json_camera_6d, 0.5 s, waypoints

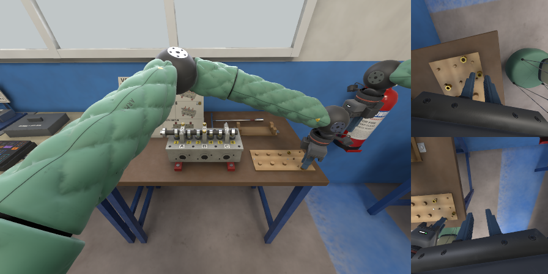R 556 -32 630, 1 77 64, 99 -10 11, 28. L 399 105 637, 0 77 64, -43 58 -70, 21. Base. Head 0 39. Camera 532, -1 -77 -64
{"right": {"position": [0.556, -0.032, 0.630], "rotation": [-0.143, -0.628, 0.765, 0.990, -0.097, 0.105], "gripper": 0.028}, "left": {"position": [0.399, 0.105, 0.637], "rotation": [0.903, 0.272, -0.333, -0.429, 0.576, -0.696], "gripper": 0.021}, "base": [0.000, 0.000, 0.000], "head": [0.000, 0.682]}

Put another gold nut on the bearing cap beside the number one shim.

{"right": {"position": [0.556, -0.032, 0.630], "rotation": [-0.143, -0.628, 0.765, 0.990, -0.096, 0.106], "gripper": 0.028}, "left": {"position": [0.399, 0.119, 0.650], "rotation": [0.907, 0.266, -0.327, -0.421, 0.578, -0.699], "gripper": 0.021}, "base": [0.000, 0.000, 0.000], "head": [0.000, 0.682]}
